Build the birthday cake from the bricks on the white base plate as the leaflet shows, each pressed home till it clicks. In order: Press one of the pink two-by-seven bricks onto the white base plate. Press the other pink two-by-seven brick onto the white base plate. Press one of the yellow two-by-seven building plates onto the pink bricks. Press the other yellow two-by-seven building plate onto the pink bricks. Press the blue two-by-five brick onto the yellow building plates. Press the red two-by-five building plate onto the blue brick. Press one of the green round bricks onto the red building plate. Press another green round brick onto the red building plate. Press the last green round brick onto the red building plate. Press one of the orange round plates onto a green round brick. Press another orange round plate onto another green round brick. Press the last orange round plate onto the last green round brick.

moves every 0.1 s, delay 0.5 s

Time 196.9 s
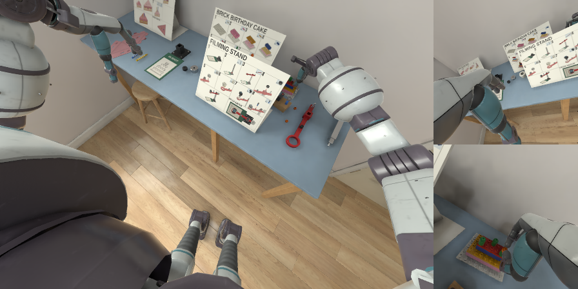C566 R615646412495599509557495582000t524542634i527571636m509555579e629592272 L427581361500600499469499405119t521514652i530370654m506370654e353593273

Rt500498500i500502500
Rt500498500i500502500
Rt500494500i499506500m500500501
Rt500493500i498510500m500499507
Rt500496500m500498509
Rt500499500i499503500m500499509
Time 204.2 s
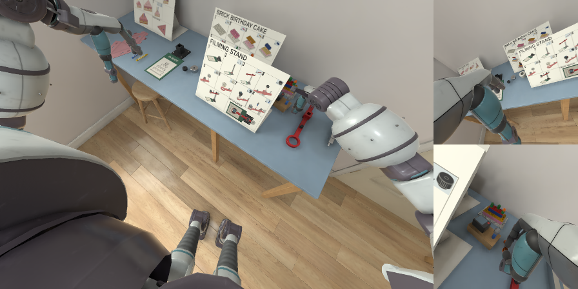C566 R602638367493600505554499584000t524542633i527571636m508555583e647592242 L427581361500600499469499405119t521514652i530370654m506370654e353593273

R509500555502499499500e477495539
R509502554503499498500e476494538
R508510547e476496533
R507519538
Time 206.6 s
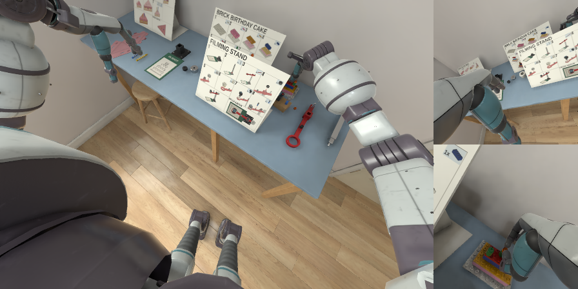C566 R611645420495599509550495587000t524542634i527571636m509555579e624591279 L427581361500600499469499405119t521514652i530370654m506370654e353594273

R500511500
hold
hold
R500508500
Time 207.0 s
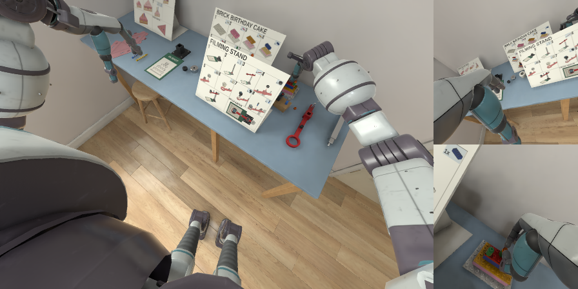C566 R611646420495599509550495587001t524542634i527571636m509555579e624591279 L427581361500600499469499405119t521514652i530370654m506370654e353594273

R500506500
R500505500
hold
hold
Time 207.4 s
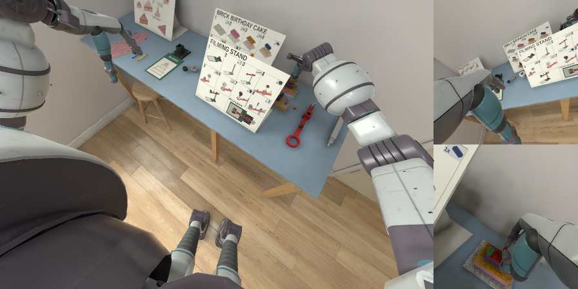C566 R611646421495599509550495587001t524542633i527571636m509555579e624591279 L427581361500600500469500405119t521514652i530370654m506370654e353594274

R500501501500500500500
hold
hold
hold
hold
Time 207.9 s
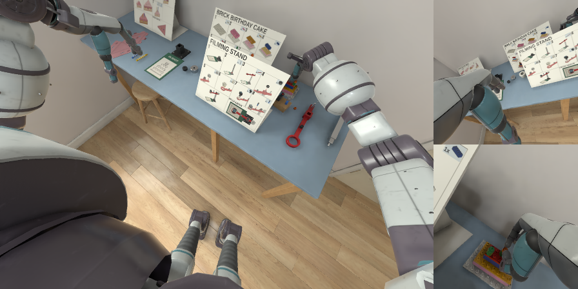C566 R611646420495599509550495587001t524542633i527571636m509555579e624591279 L427581361500600499469499405119t521514652i530370654m506370654e353593273

R500500500
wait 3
Rt501508496i501492495
R500503499t500503499i500497498
R500505499t500499500i500501500
R500505499
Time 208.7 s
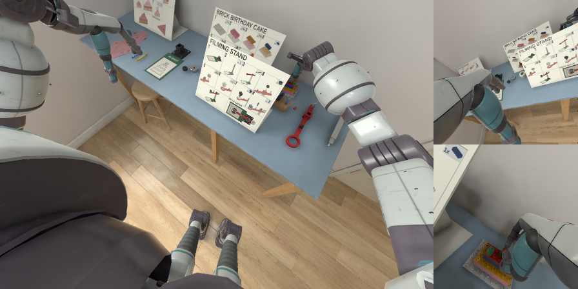C566 R611646420494599509550495587001t524542634i527571636m509555579e624591279 L427581361500600499469499405119t521514652i530370654m506370654e353593273

R500505499499500500500t500498500i500501500
Rt500498500i500501500
Rt500496500i500503500
Rt500493501i499508500m500499503
Rt501493500i499510500m500500507
Rt500497500i499506500m500498509
Rt500501500i500501500m500500509
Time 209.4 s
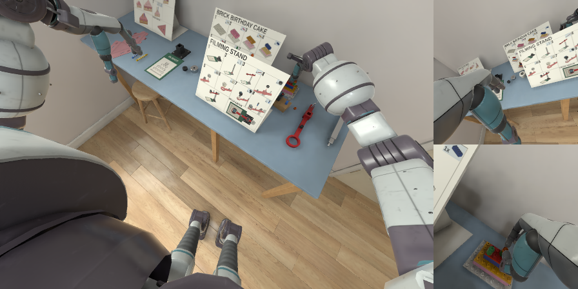C566 R611647420494599509550495587002t524541633i527572636m509555579e624591279 L427581361500600499469499405119t521514652i530370654m506370654e353594273

R500500500t500502500m500500506
Rm500501504
R500498500
R500497500
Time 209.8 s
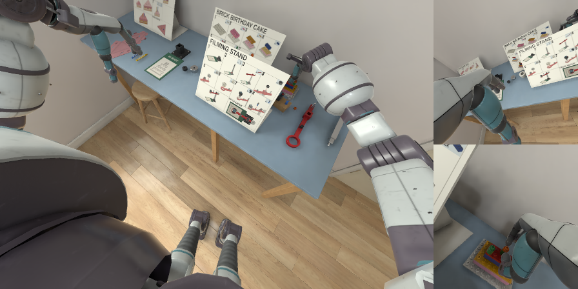C566 R611647420494600508550496587013t524534634i526581636m509555584e624592278 L427581361500600499469499405119t521514652i530370654m506370654e353593273

R500494500
R500492499
R500486498
R501481493
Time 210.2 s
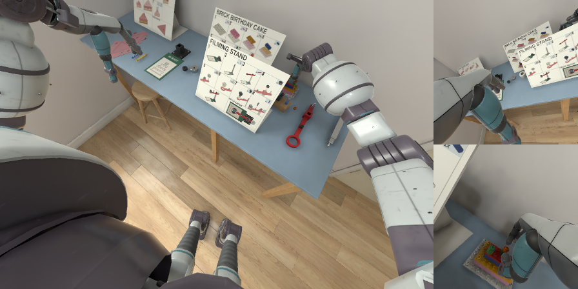C566 R611647420494600508550496587011t524536634i526581636m509554592e624591278 L427581361500600499469499405119t521514652i530370654m506370654e353593273

R503482480
R506488464499501501500
R507495454498502501500e529502463
R508497450498502502500e529500460
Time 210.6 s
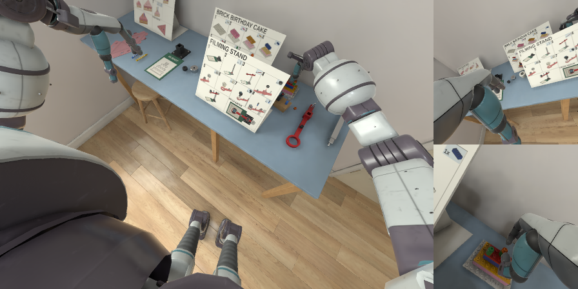C566 R611645420495600508550495587011t524536634i526581636m509555593e624591278 L427581361500600499469499405119t521514652i530370654m506370654e353593273

R508504449e526502458
R508510451498501501500e522503458
R507522456497501501500
R506531463498502501500
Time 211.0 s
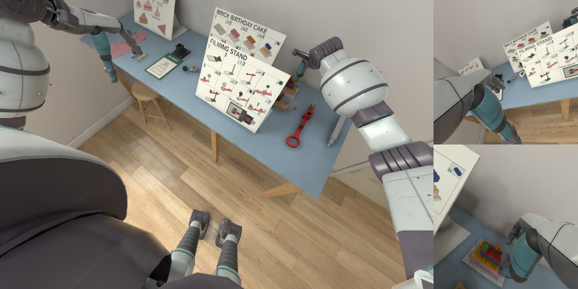C566 R612638409494599508551496586011t524536634i526581636m508555593e634591267 L427581361500600499469499405119t521514652i530370654m506370654e353594273

R504540473498501501500
R502541484
R501534493
R500525498e497506498
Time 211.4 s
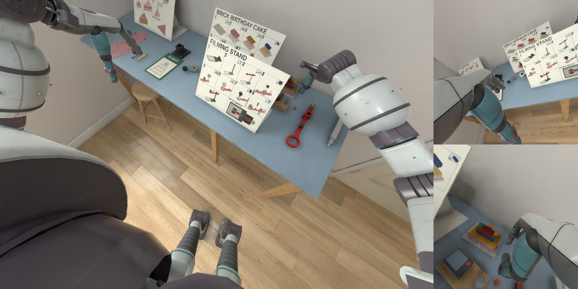C566 R615640389494600507553497585011t524536634i526581636m508555593e643592251 L427581361500600499469499405119t521514652i530370654m506370654e353594273

R500513500
hold
hold
hold
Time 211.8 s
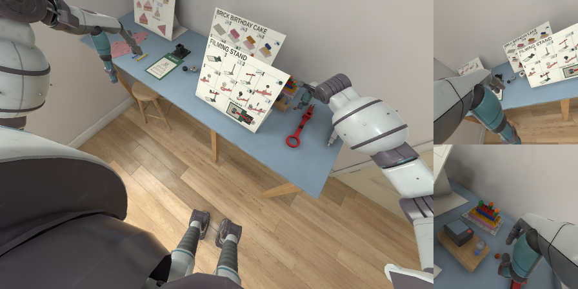C566 R617656379493600505554500584011t524536634i526581636m509555593e643598243 L427581361500600500469499405119t521514652i530370654m506370654e353594273

R498504504
R497508508
R497509507
R500508503
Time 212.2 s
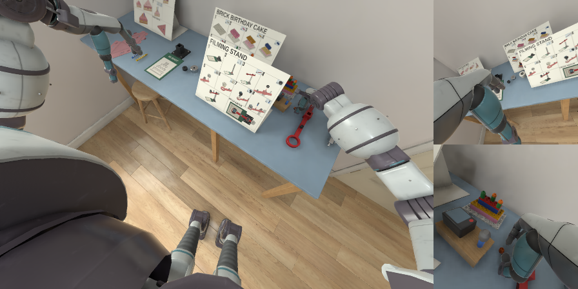C566 R617660379493600505554500584011t524536634i526581636m508555593e642598243 L427581361500600499469499405119t521514652i530370654m506370654e353593273

R500507500
R500507499
R500507499
R500507500
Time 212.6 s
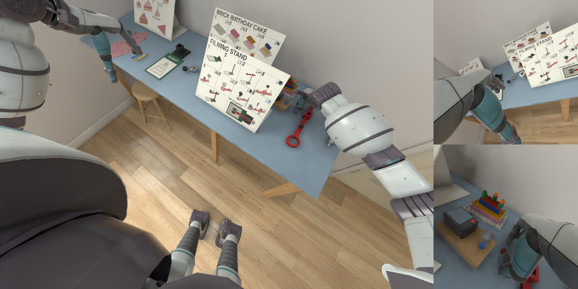C566 R616663381493600505554500584011t524536634i526581636m509555593e641599245 L427581361500600499469499405119t521514652i530370654m506370654e353593273

R500504500
hold
hold
Rt500502500i500496500
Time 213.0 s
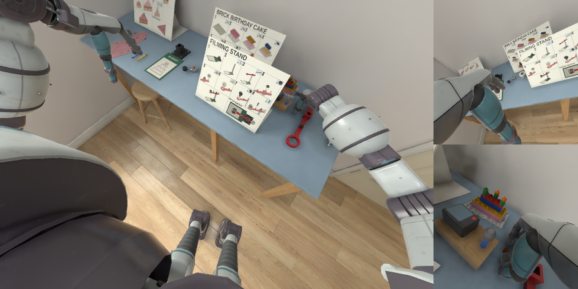C566 R616666381493600505554500584011t524536634i526581636m509555593e640600245 L427581361500600499469499405119t521514652i530370654m506370654e353593273

R501502499t500503500i500495500
Rt500503500i500495500
Rt500503500i501495500
Ri501495500
Rt500503500i501495500
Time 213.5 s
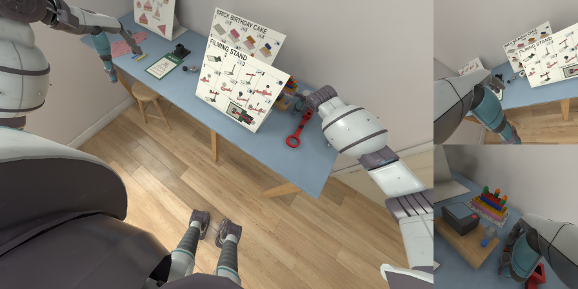C566 R616666381493600505554500584010t524536633i526580635m509555593e640601245 L427581361500600499469499405119t521514652i530370654m506370654e353593273

Rt500499500i500499500
Rt500501499i500498499m500500499
Rt500502499m500500497
Rt500504499i500497499m500499496
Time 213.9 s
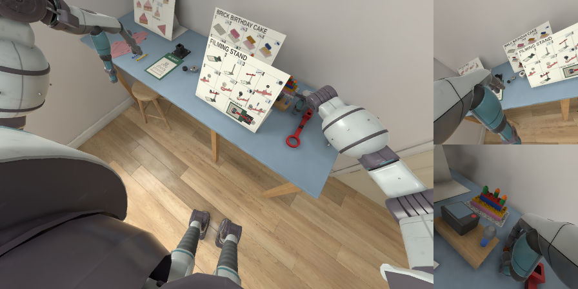C566 R617666381493600505554500584003t524540633i527573635m509555593e640601245 L427581361500600499469499405119t521514652i530370654m506370654e353593273

Rm500500496
hold
Rm500500498
hold
hold
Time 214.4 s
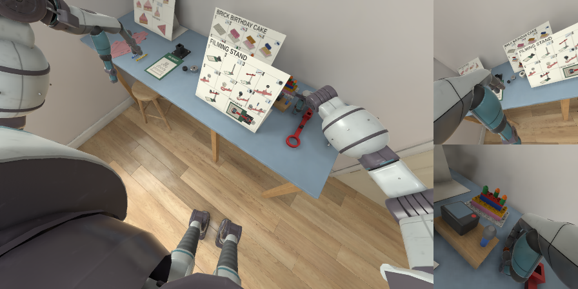C566 R617666381493600505554500584002t524541633i527571635m509554590e640601245 L427581361500600499469499405119t521514652i530370654m506370654e353593273

R500496500
R500491500
R500482500
R500474500t501504499i501496499m500500499
R500461502i501495498m500500498e510484503
R499453505t501505499m500500497e510481507
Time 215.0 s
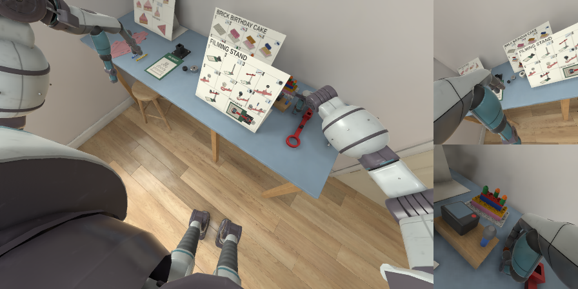C566 R616666381493600505554500584001t524541633i527571635m509554587e640601245 L427581361500600499469499405119t521514652i530370654m506370654e353593273

R495452514500498500500m500500496e505483516
R490460525500495500500t501506498i501495498m500500496e497487525
R485475539500493500500t500505498m500500497e488492535
R483488549501492500500t500504498i500496498m500501497e480495542
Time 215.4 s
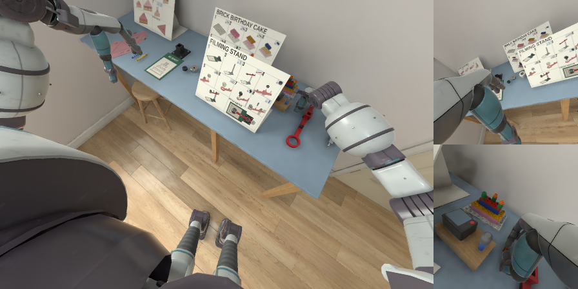C566 R616658381493600505554500584001t524541633i527571635m509554586e642597245 L427581361500600499469499405119t521514652i530370654m506370654e353593273

R480499553501491499500t500505498i500495498e475497544
R481499553502491499500t501506497i501494497e473496543
R482500550503492499500m500501499e472495540
R483502545503493499500t501508496i501493496e473495535
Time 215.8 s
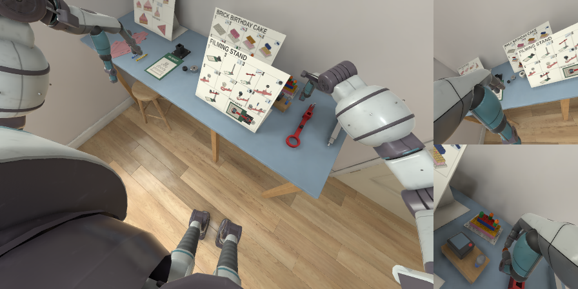C566 R614639388493600505550499587001t525542634i527571636m509554582e642591255 L427581361500600499469499405119t521514652i530370654m506370654e353593273

R488507532502495499500i502492496
R494512518t501509496i502491495
R498510507501499500500
R499504502t501508496i501492495
